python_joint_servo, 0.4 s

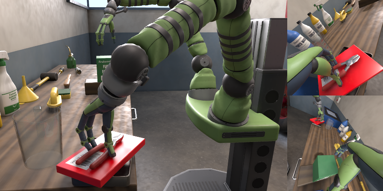R joints 2 14 9 83 10 65 -62, 607 -218 274, 0 0 -100, 47 88 0, 118, tips 15 -27 141, 23 109 144, 6 110 144. L joints 32 23 -8 83 25 56 -91, 572 587 67, -4 3 -100, -81 59 5, 53, tips 14 -14 147, 23 -82 144, 6 -82 144. Torso joints 391. Camera 511 1137 374, -7 -95 -29, -100 8 0
right.servo_j([0.038, 0.250, 0.154, 1.457, 0.176, 1.126, -1.078])
right.gripper.move(0.118)
right.move_thumb(0.015, -0.027, 0.141)
right.move_index(0.023, 0.109, 0.144)
right.move_middle(0.006, 0.110, 0.144)
left.servo_j([0.550, 0.397, -0.148, 1.449, 0.443, 0.980, -1.583])
left.gripper.move(0.053)
left.move_thumb(0.014, -0.014, 0.147)
left.move_index(0.023, -0.082, 0.144)
left.move_middle(0.006, -0.082, 0.144)
torso.move(0.391)

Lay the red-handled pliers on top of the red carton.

left.gripper.move(0.102)
left.move_thumb(0.015, 0.013, 0.143)
left.move_index(0.023, -0.107, 0.143)
left.move_middle(0.006, -0.104, 0.143)
